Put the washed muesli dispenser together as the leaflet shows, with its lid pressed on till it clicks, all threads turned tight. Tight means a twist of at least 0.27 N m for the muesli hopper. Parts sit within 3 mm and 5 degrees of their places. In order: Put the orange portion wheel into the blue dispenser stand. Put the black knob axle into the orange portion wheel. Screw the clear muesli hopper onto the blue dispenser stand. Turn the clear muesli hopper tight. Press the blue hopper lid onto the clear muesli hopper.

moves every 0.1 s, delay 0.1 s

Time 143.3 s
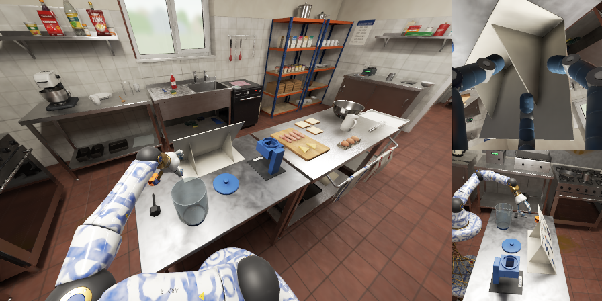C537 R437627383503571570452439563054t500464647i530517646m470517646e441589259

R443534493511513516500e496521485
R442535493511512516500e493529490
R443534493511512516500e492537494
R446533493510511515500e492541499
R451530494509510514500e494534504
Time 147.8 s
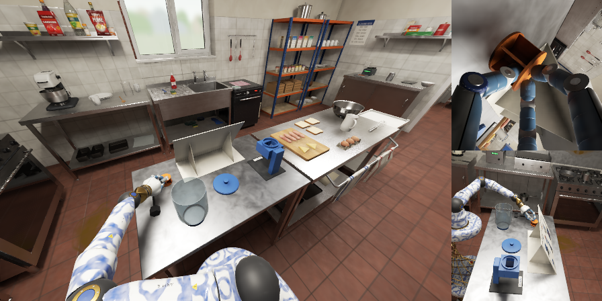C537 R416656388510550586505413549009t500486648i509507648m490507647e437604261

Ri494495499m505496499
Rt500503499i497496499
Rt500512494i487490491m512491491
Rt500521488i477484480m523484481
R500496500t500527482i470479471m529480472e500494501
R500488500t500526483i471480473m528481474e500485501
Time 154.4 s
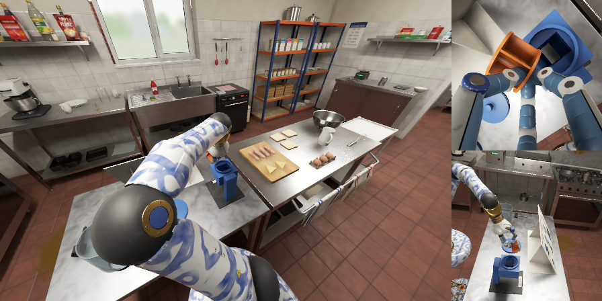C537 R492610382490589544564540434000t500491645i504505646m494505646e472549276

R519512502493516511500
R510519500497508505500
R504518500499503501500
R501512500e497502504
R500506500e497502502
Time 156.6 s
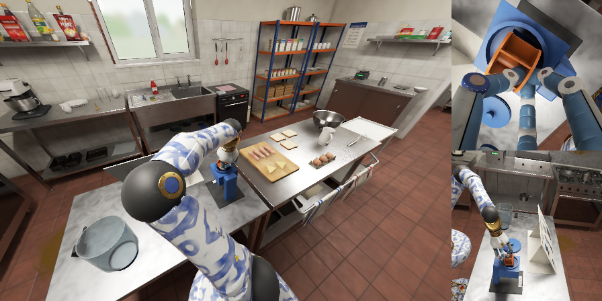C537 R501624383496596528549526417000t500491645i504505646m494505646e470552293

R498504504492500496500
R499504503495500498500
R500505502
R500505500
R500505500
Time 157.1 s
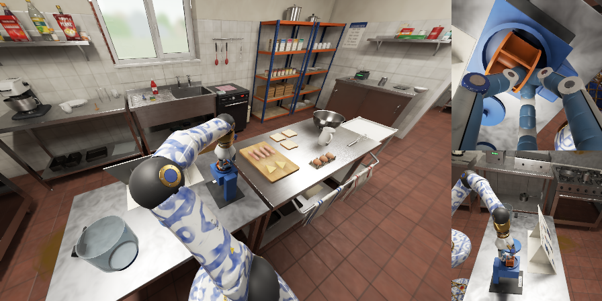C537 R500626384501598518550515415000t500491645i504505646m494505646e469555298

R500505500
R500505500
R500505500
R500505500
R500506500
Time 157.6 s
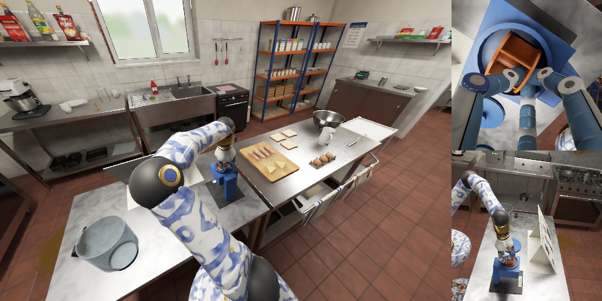C537 R500629384501598518550516415000t500491645i504505646m494505646e468556299

R500505500
R500499500
hold
R500500500
hold
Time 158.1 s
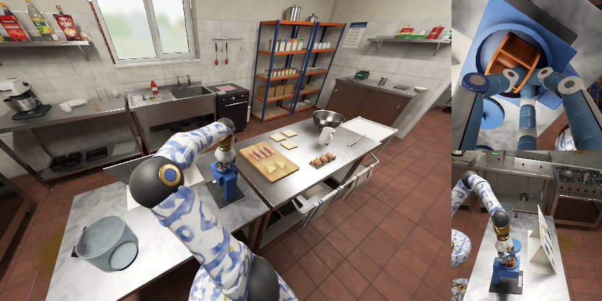C537 R500630384501598518550515415000t500491645i504505646m494505646e468556299

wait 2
R500497500
R500494500
R500491500
R500488500
R500487500
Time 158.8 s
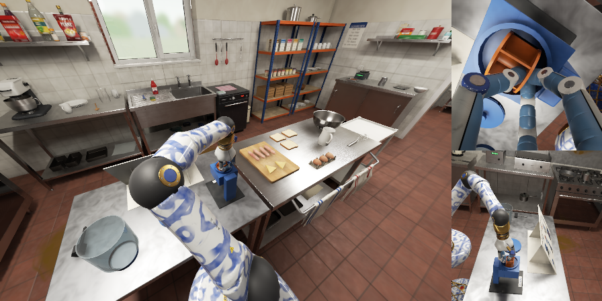C537 R500628384501598518550516415000t500491645i504505646m494505646e468556299

R501487500
R500487500
R500487500501500500500
R501490498505501502500
R502493496509501505500
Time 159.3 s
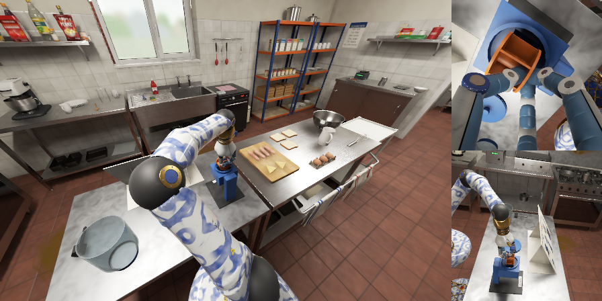C537 R500620384501598519550516415000t500491645i504505646m494505646e470554297

R502495496509500505500
R502497497508500504500
hold
hold
hold
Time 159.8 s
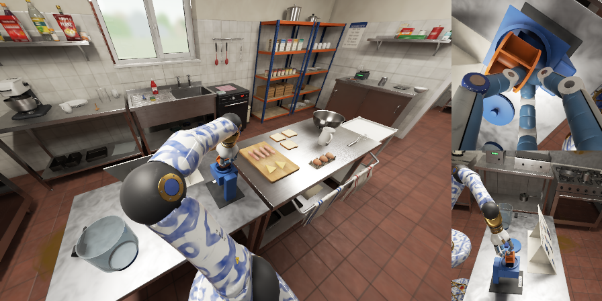C537 R501618383494594532548531418000t500491645i504505646m494505646e472550289

hold
R500502500
R500504500
R500505500
R500506500500499500500
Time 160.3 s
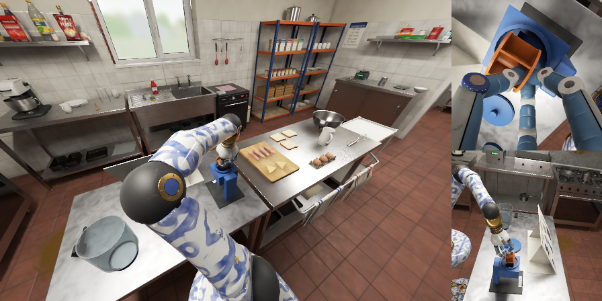C537 R501619383494594532548531418000t500491645i504505646m494505646e472550289

R501506499
R501505498
R501504497
R501503498
R501503499
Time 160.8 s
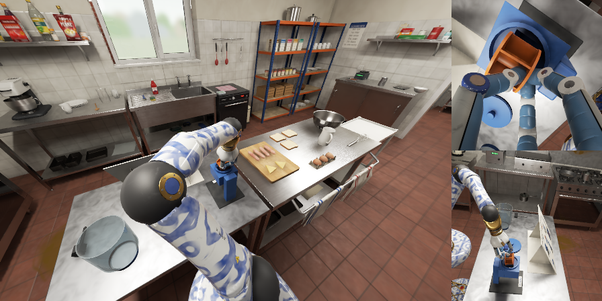C537 R501622382494594532548531418000t500491645i504505646m494505646e472550289

R500503501498500499500
R498503503495500497500
R497503505492500495500
R497503505491500495500
R498503504492500496500
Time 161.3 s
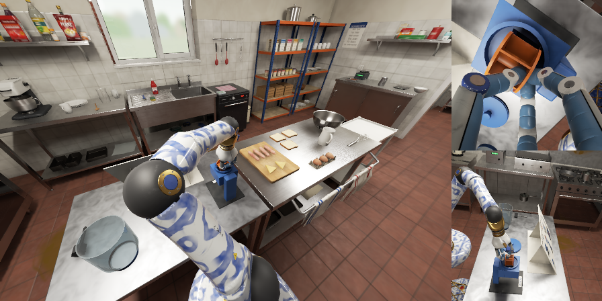C537 R500624383499597524550521416000t500491645i504505646m494505646e470554295

R499504503495500498500
R500505501
R500505500
R500505500
R500505500
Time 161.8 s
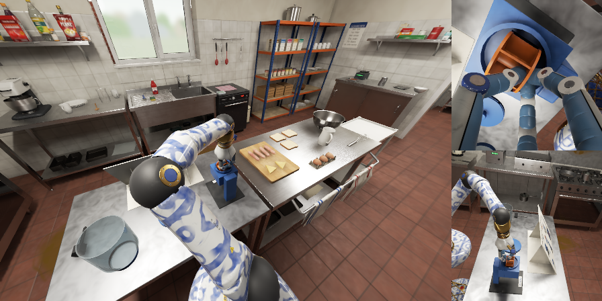C537 R500627384502598517550514415000t500491645i504505646m494505646e468556299

R500505500
R500505500
R500506500
R500506500
R500504500
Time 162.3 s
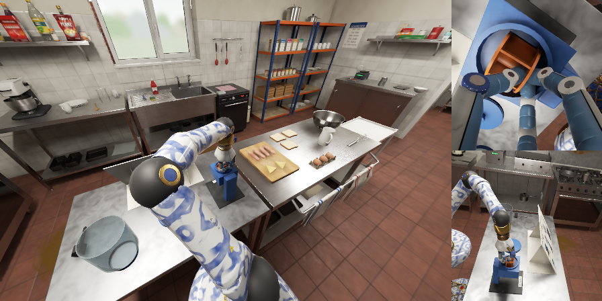C537 R500630384502598518550514415000t500491645i504505646m494505646e468556299

R500500500
hold
R500500500
hold
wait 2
R500497500
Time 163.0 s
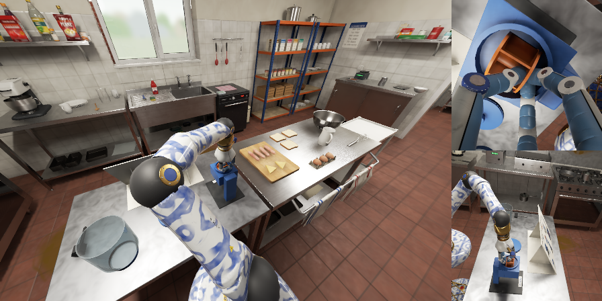C537 R500630384502598517550514415000t500491645i504505646m494505646e468556299

R500494500
R500490500
R500488500
R500487500
R500486500
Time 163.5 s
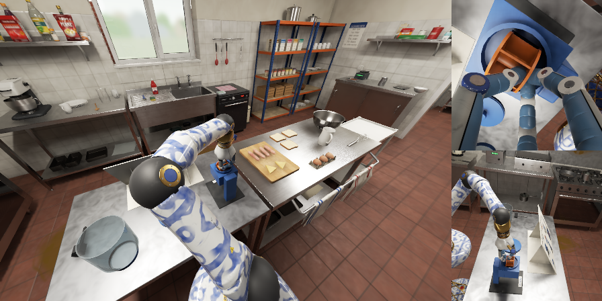C537 R500626384502598518550514415000t500491645i504505646m494505646e469556299

R500486500
R501488499502500500500
R501491498506500502500
R501493496509500505500
R502495496509500506500
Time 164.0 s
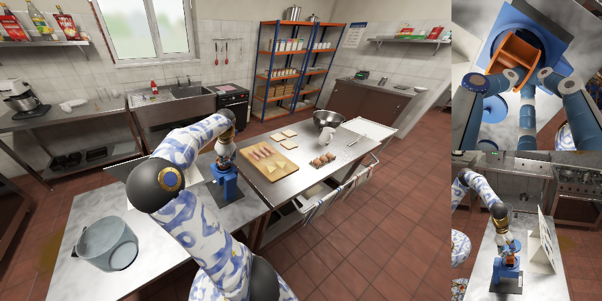C537 R500619384498597526550523416000t500491645i504505646m494505646e471552293

R502497497508501504500
hold
R500500499501500501500
hold
hold
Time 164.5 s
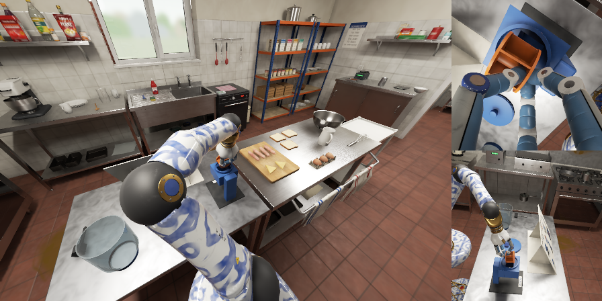C537 R500618383494594532548531418000t500491645i504505646m494505646e473550288

R499499500500500499500
R499502500501500498500
R499504499502500497500
R499505499502500496500
R499506499502501496500
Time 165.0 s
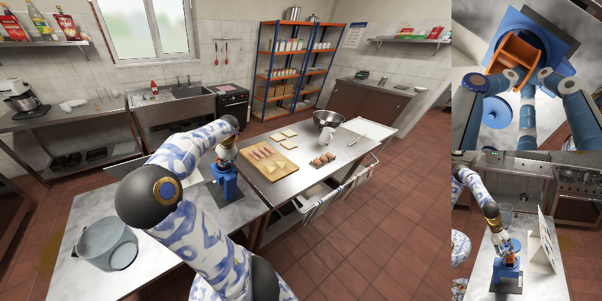C537 R500619383497594534549531419000t500491645i504505646m494505646e471550287

R499506499502501496500
R501504498
R502504497
R502504498
R500503499
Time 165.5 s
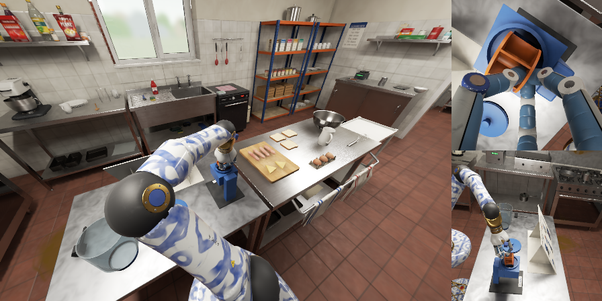C537 R501622382502593536550531419000t500491645i504505646m494505646e468552285

R499503501498500499500
R498503503494500497500
R497502505491500495500
R498503505491500495500
R498504505493500496500
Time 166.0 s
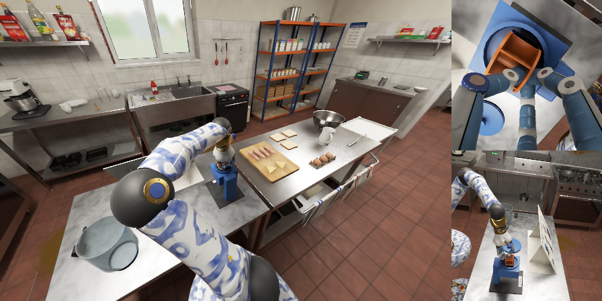C537 R500624383508596526551518416000t500491645i504505646m494505646e465556292

R499504503495500498500
R500505501
R500505500
R500505500
R500505500
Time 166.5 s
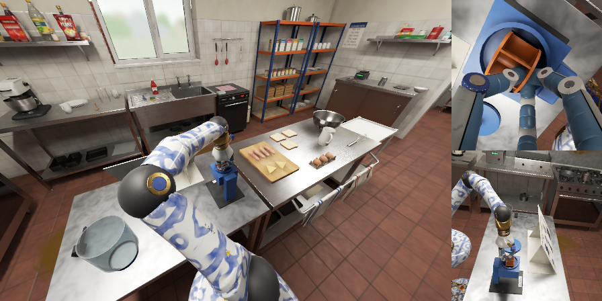C537 R499627384510597521552513415000t500491645i504505646m494505646e464558296

R501505500
R501505500
R500505500
R499505500
hold
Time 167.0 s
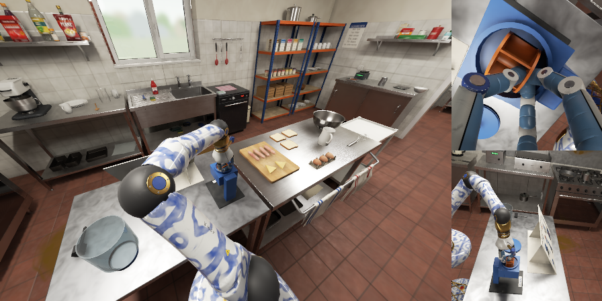C537 R500630384509597521551514415000t500491645i504505646m494505646e464559296

R500499500
hold
hold
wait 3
R500498499
R500495499
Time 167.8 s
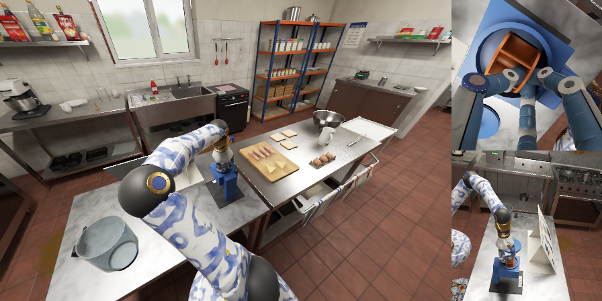C537 R500629384509597521551514415000t500491645i504505646m494505646e464558296

R500491500
R500488501
R500487500
R500487500
R500487500
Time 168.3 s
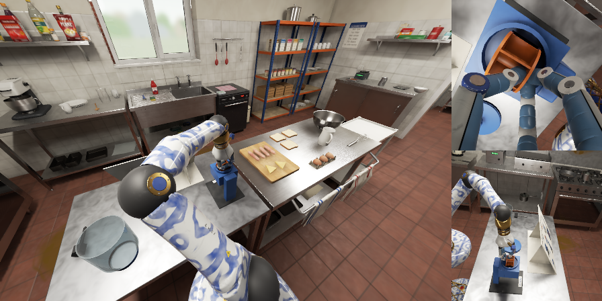C537 R499624384509597521552514415000t500491645i504505646m494505646e465557295

R501488499502500501500
R501491498506500503500
R502493496509500505500
R502495496509500505500
R501497497508500504500
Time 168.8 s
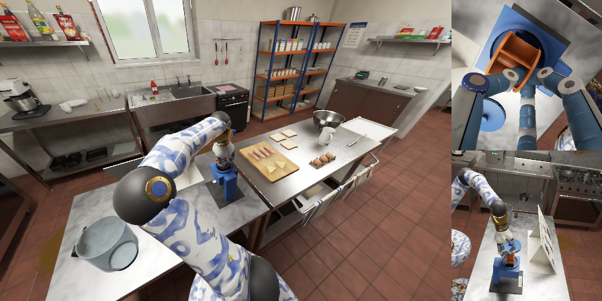C537 R500619383505596529551522417000t500491645i504505646m494505646e467554290

hold
hold
R500500500500500500500
hold
hold
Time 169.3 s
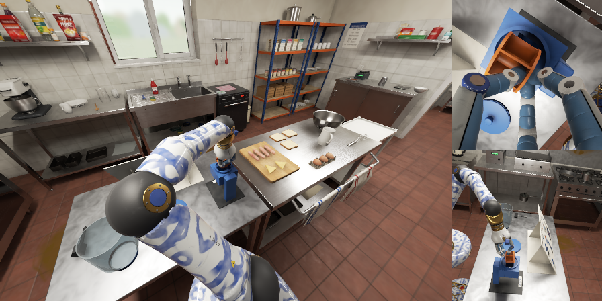C537 R500618383502593536550530419000t500491645i504505646m494505646e468552285

R501503500
R501505500
R501505500
R501505500
R501505500
